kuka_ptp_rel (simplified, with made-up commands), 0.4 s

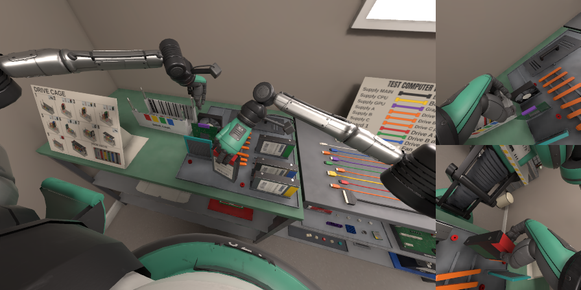R joints 72 18 -78 87 110 -82 -104, 365 81 165, 10 31 -95, -95 30 -1, 20, tips 15 27 124, 24 62 126, 7 63 125, -9 40 59, -21 40 53. L joints 107 60 -109 110 63 -61 61, 529 223 233, 0 -1 -100, -100 -3 0, 8, tips 15 -30 124, 15 -63 125, 6 -44 74, -10 -40 66, -22 -39 60. Torso joints 360. Base. Head 17 49. Camera 88 22 563, 61 19 -77, 28 -96 -1

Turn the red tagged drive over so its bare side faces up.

R: PTP_REL {A1 0.41, A2 8.62, A3 -0.84, A4 9.20, A5 -7.49, A6 16.34, A7 25.75}
R: GRIP(5.4)
R: SET_little({little_x -0.5, little_y 1.0, little_z -0.7})
L: GRIP(8.6)
